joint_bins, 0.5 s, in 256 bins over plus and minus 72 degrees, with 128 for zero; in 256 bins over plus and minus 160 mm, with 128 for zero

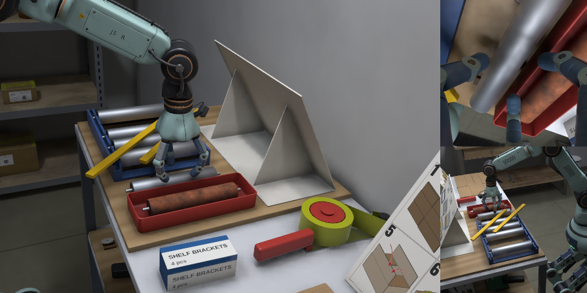R joints 18 19 87 4 64 70, 484 -157 77, 0 0 -100, 0 -100 0, 59, tips 0 -37 146, 33 19 146, -33 19 146. Torso joints 151. Base. Camera 182 -938 596, 41 78 -48, 90 -43 7

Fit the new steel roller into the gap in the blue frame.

128 131 133 128 120 128 106 128 128 128 128 128 128 128 128 128 128 128 128 128
